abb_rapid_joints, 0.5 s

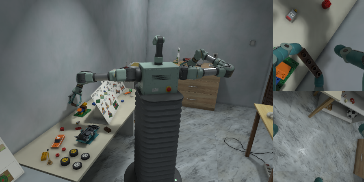R joints 89 101 -62 134 -100 86 -128, 347 -380 393, 51 30 -81, 70 -69 19, 142, tips 0 -82 147, 71 41 147, -71 41 147. L joints 66 78 -84 78 -157 122 97, 305 689 150, -42 40 -81, -58 57 58, 67, tips 0 40 147, 37 -20 147, -37 -20 147. Torso joints 428. Base. Camera -1353 449 901, 91 -19 -37, -20 -98 2
T_ROB_R: MoveAbsJ [88.7,101.2,-62.4,133.9,-99.5,85.9,-127.6], vmax, fine, tool0;
T_ROB_R: g_MoveTo 142.1;
T_ROB_R: Set_thumb [0.0,-81.8,146.7];
T_ROB_R: Set_index [70.7,40.8,146.7];
T_ROB_R: Set_middle [-70.7,40.8,146.7];
T_ROB_L: MoveAbsJ [66.1,77.9,-84.2,78.4,-156.9,122.0,96.5], vmax, fine, tool0;
T_ROB_L: g_MoveTo 66.6;
T_ROB_L: Set_thumb [0.0,39.6,146.6];
T_ROB_L: Set_index [36.9,-19.9,147.2];
T_ROB_L: Set_middle [-37.3,-20.1,147.1];
Set_torso [427.7];
Set_base [0.0,0.0,0.0];

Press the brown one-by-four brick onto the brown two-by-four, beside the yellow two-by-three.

T_ROB_R: MoveAbsJ [88.8,101.5,-62.4,134.1,-99.4,85.8,-127.5], vmax, fine, tool0;
T_ROB_L: MoveAbsJ [77.5,63.7,-98.8,64.5,-150.8,119.2,98.0], vmax, fine, tool0;
T_ROB_L: g_MoveTo 52.0;
T_ROB_L: Set_thumb [0.0,39.7,146.8];
T_ROB_L: Set_index [18.4,-16.9,143.2];
T_ROB_L: Set_middle [-17.7,-17.1,143.1];
Set_base [0.1,0.0,0.0];
